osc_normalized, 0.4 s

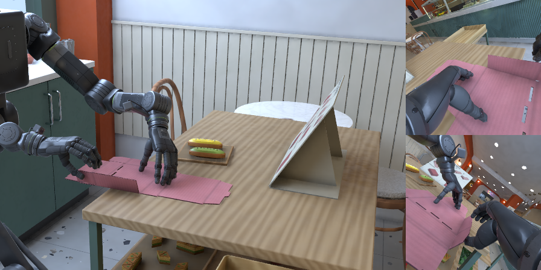R 437 -103 915, 63 15 -76, 74 18 65, 49, tips 17 15 124, 21 79 125, 4 79 125, -12 80 122, -28 82 110. L 567 15 877, -15 -30 -94, -79 61 -6, 96, tips 15 13 123, 21 -104 125, 4 -107 125, -13 -108 121, -28 -104 102. Base. Camera 1140 -1173 1443, -31 89 -32, 94 34 4

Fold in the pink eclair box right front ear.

[0.115, 0.258, 0.022, 0.000, 0.000, 0.000, -0.03, -0.007, 0.002, 0.000, 0.000, 0.000, 0.000, 0.000, 0.000, 0.000, 0.000, 0.000, 0.000, 0.000, 0.000, 0.000, -0.001, 0.003, 0.001, 0.000, 0.000, 0.000, -0.83, 0.000, 0.000, 0.000, 0.000, 0.000, 0.000, 0.000, 0.000, 0.000, 0.000, 0.007, 0.000, 0.000, 0.000, 0.000, 0.000, 0.000, 0.000]
